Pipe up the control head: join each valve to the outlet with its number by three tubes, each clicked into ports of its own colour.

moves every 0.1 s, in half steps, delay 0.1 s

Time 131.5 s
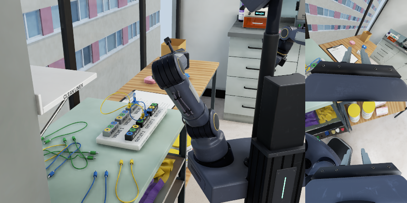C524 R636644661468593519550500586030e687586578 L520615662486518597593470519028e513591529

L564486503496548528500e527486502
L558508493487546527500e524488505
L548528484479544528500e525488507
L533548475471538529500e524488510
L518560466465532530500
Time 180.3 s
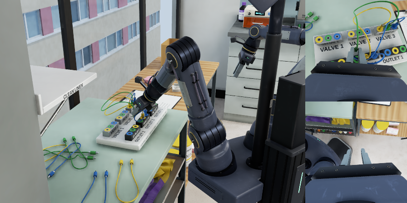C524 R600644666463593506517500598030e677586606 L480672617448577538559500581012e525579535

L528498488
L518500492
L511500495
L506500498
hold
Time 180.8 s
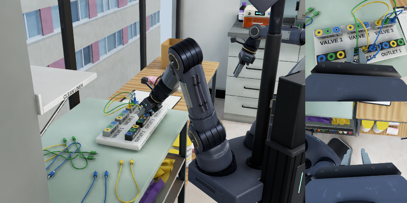C524 R601644666463593506517500598030e677586606 L486672615448577538559500581012e526579532

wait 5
L500500500
hold
hold
hold
hold
L501500497500502500500
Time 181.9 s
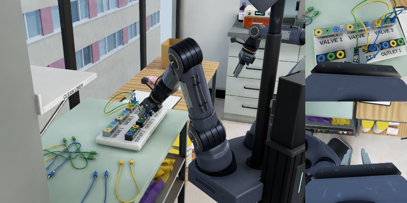C524 R601644666463593506517500598030e677586606 L486672615448577538559500581012e526579532

L501504497
L501508497
L500510500
L500510500
L501508497
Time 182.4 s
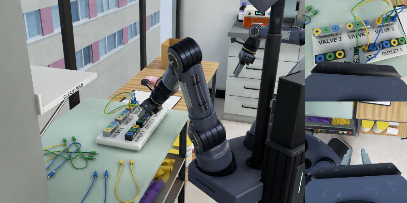C524 R601644666463593506517500598030e677586606 L486674615449577538559500580012e526579533

L501508497
L501510497499500498500
L501510497
hold
hold
L501518497496500495500
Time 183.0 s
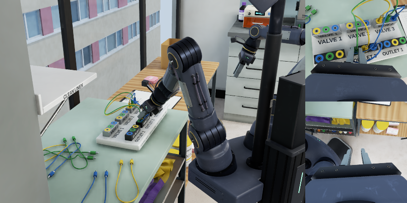C524 R601644666463593506517500598030e677586606 L486675615448576539559500580012e525578534

L500528496495502493500
L500530496495502493500
L502532495
L502532495
hold
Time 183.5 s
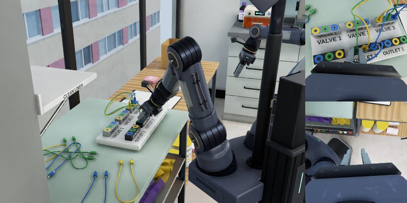C524 R601644666463593507517500598030e677586606 L486676615449576539560500580012e525578535

hold
hold
L501516497
L501508497497500497500
L501502497
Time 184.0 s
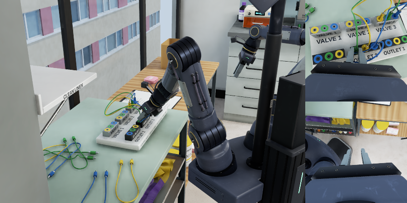C524 R601644666463593506517500598030e677586606 L486677615450577538560500580012e525579535

L501496497500500500500
hold
hold
L502496499500500500510
L502496499500500500509
hold
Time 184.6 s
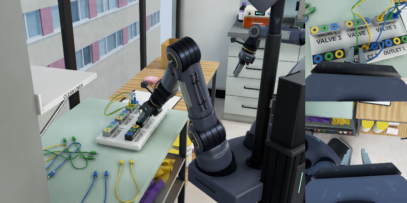C524 R600644666463593506517500598030e677586606 L486677615450578538560500580013e525579535

L501496497
L503496497
L511480491
L522462480
L529448466496502502500
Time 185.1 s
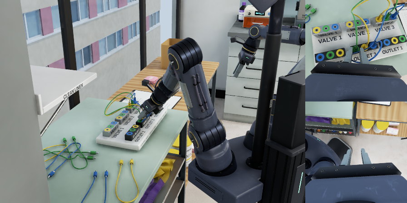C524 R600644666463593506517500598030e677586606 L487673614450578538560500580021e526579532

L529446455491504504500
L522454439483506507500
L514466425477508507500
L502480406471510508500
L491492395465514510507e527540424
